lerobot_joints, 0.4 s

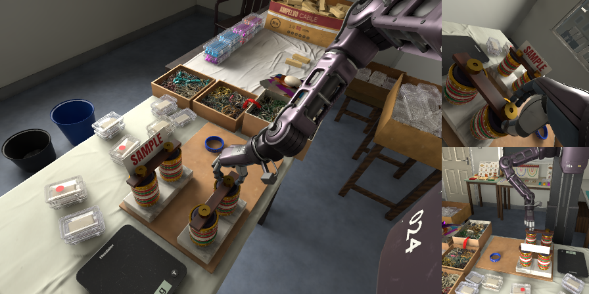R joints 56 68 -119 116 -12 -43 103, 341 -253 172, -1 0 -100, 99 13 -1, 34, tips 13 16 105, 20 62 106, 5 62 105, -8 34 55, -18 33 50. Torso joints 881. Base. Camera 222 107 693, 26 -63 -73, -89 -46 8
{"j1.pos": 56.0, "j2.pos": 68.3, "j3.pos": -119.0, "j4.pos": 116.3, "j5.pos": -12.3, "j6.pos": -43.2, "j7.pos": 102.8, "grip.pos": 42, "thumb_x.pos": 12.8, "thumb_y.pos": 16.1, "thumb_z.pos": 104.7, "index_x.pos": 20.1, "index_y.pos": 62.5, "index_z.pos": 105.6, "middle_x.pos": 4.8, "middle_y.pos": 62.2, "middle_z.pos": 104.9, "ring_x.pos": -8.0, "ring_y.pos": 33.7, "ring_z.pos": 55.1, "little_x.pos": -18.2, "little_y.pos": 32.8, "little_z.pos": 50.0, "t1.pos": 880.8, "forward.pos": 0.0, "left.pos": 0.0, "turn_left.pos": 0.0}

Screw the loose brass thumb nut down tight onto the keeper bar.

{"j1.pos": 60.4, "j2.pos": 70.2, "j3.pos": -122.0, "j4.pos": 111.9, "j5.pos": -15.6, "j6.pos": -24.4, "j7.pos": 90.2, "grip.pos": 42, "thumb_x.pos": 13.5, "thumb_y.pos": 15.7, "thumb_z.pos": 105.0, "index_x.pos": 20.1, "index_y.pos": 62.5, "index_z.pos": 105.7, "middle_x.pos": 4.9, "middle_y.pos": 62.2, "middle_z.pos": 105.3, "ring_x.pos": -8.0, "ring_y.pos": 33.6, "ring_z.pos": 55.2, "little_x.pos": -18.0, "little_y.pos": 32.8, "little_z.pos": 50.1, "t1.pos": 880.8, "forward.pos": 0.2, "left.pos": 0.1, "turn_left.pos": 0.0}
